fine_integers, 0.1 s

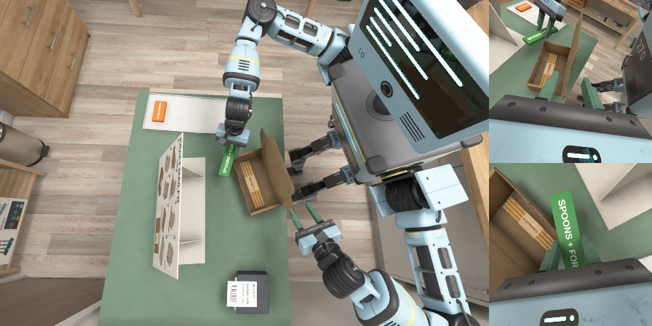R 531 -61 959, 22 36 -91, 88 -48 2, 39. L 373 210 1092, 6 -84 -55, -100 -8 2, 44. Base. Camera 586 209 1770, -12 -26 -96, -97 25 5
53083,-6056,95927,-24763,-14676,-5635,3901,37293,20995,109150,17027,-15473,8996,4428,0,0,0

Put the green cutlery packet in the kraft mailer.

51536,-2896,95726,-23287,-16367,-5299,3704,37293,21001,109140,17025,-15468,9001,4428,-2,14,1
